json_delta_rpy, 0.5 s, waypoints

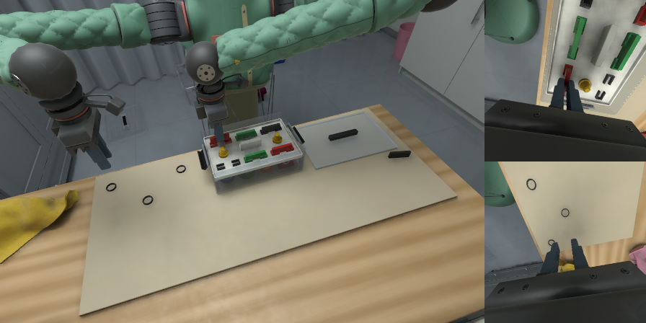R 671 -381 182, 0 0 -100, 100 9 0, 24. L 574 -122 102, 0 0 -100, 100 10 0, 7. Camera 1120 -127 587, -66 7 -74, 19 98 -8

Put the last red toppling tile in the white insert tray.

{"right": {"position": {"x": 0.1, "y": 0.0, "z": 0.2}, "rotation": {"roll": 0.0, "pitch": 0.2, "yaw": 0.0}}, "left": {"position": {"x": 0.0, "y": 0.0, "z": -10.0}, "rotation": {"roll": 0.0, "pitch": 0.0, "yaw": -0.5}, "grip": 0.00}}
